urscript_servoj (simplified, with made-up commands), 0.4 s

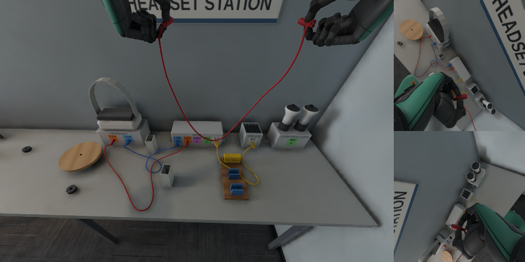R joints 84 54 -27 103 88 -103 141, 505 -218 482, 42 84 -35, 30 -49 -82, 1, tips 18 34 106, 19 57 108, 7 44 68, -10 41 61, -21 40 55. L joints 115 45 -69 99 101 -87 150, 503 55 484, 27 -87 -41, -33 -48 81, 1, tips 17 -35 106, 18 -56 108, 7 -44 68, -10 -41 61, -21 -40 55. Torso joints 260. Base. Head 0 35. Camera 135 -1 521, 75 0 -66, 0 -100 0
right: servoj([1.4613, 0.9436, -0.4751, 1.8004, 1.5301, -1.8064, 2.4659])
right: rq_move(251)
right: set_thumb([0.018, 0.034, 0.106])
right: set_index([0.019, 0.057, 0.108])
right: set_middle([0.007, 0.044, 0.068])
right: set_ring([-0.010, 0.041, 0.061])
right: set_little([-0.021, 0.040, 0.055])
left: servoj([2.0133, 0.7771, -1.1980, 1.7197, 1.7663, -1.5228, 2.6108])
left: rq_move(254)
left: set_thumb([0.017, -0.035, 0.106])
left: set_index([0.018, -0.056, 0.108])
left: set_middle([0.007, -0.044, 0.068])
left: set_ring([-0.010, -0.041, 0.061])
left: set_little([-0.021, -0.040, 0.055])
set_torso([0.260])
set_base([0.000, 0.000, 0.0000])
set_head([0.0010, 0.6124])

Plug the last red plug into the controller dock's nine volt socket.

right: servoj([1.4593, 0.9459, -0.4736, 1.7999, 1.5312, -1.8057, 2.4639])
right: rq_move(255)
right: set_thumb([0.018, 0.037, 0.105])
right: set_index([0.019, 0.054, 0.107])
right: set_ring([-0.010, 0.041, 0.060])
right: set_little([-0.021, 0.040, 0.054])
left: servoj([2.0141, 0.7741, -1.1986, 1.7185, 1.7656, -1.5231, 2.6121])
left: set_thumb([0.018, -0.037, 0.106])
left: set_index([0.019, -0.053, 0.107])
